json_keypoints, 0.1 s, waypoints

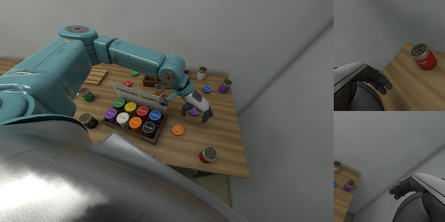R 452 -137 455, 0 0 -100, 100 0 0, 96, tips 15 -12 123, 21 106 124, 4 106 125. L 387 63 105, 1 0 -100, -23 97 -1, 67, tips 15 -6 124, 21 -88 125, 4 -88 125. Base. Head 31 57. Camera 128 37 509, 47 29 -84, 52 -85 0
{"right": {"points": [452.3, -137.4, 575.0, 394.1, -137.5, 455.0, 510.1, -137.4, 454.9], "thumb": [15.1, -12.0, 123.1], "index": [21.2, 105.6, 124.3], "middle": [4.1, 106.3, 125.3]}, "left": {"points": [386.0, 63.6, 224.5, 377.3, 105.5, 104.2, 397.3, 20.5, 104.9], "thumb": [15.2, -5.6, 124.4], "index": [21.0, -88.1, 125.5], "middle": [3.6, -87.8, 124.9]}, "base": [0.0, 0.0, 0.000], "head": [0.549, 0.993]}

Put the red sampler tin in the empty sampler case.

{"right": {"points": [451.6, -137.8, 574.8, 393.6, -137.9, 454.9, 509.6, -137.8, 454.8], "thumb": [15.0, -12.0, 123.1]}, "left": {"points": [317.4, -14.4, 224.5, 318.6, 29.0, 104.4, 316.8, -58.6, 104.7], "thumb": [15.2, -5.3, 124.4], "index": [21.0, -88.3, 125.5], "middle": [3.6, -88.0, 124.9]}, "base": [-0.5, 0.5, 0.001], "head": [0.551, 0.991]}
